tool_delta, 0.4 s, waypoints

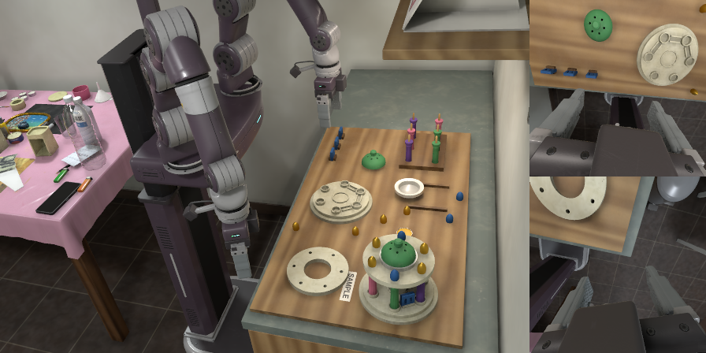R -159 779 794, -1 100 0, 8 0 -100, 80. L 81 727 1267, 0 100 -2, -39 -2 -92, 94. Base. Camera 944, -8 58 81, 99 14 0

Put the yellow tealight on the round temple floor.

R608451516500501462474 L495443495502500495500 B500500500
